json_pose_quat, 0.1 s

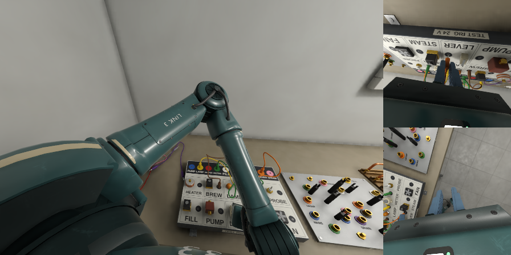R 349 -229 187, 24 -10 -97, -40 -92 -1, 22. L 356 42 77, 54 22 -81, -38 93 -1, 11. Base. Head 40 34. Camera 97 57 537, 63 53 -56, 64 -76 0
{"right": {"position": [0.349, -0.229, 0.187], "rotation": [0.024, 0.971, -0.202, 0.129], "gripper": 0.022}, "left": {"position": [0.356, 0.042, 0.077], "rotation": [0.303, -0.185, 0.933, 0.056], "gripper": 0.011}, "base": [0.000, 0.000, 0.000], "head": [0.700, 0.600]}

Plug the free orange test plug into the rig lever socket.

{"right": {"position": [0.350, -0.229, 0.186]}, "left": {"position": [0.356, 0.042, 0.073], "rotation": [0.302, -0.185, 0.934, 0.055], "gripper": 0.000}}
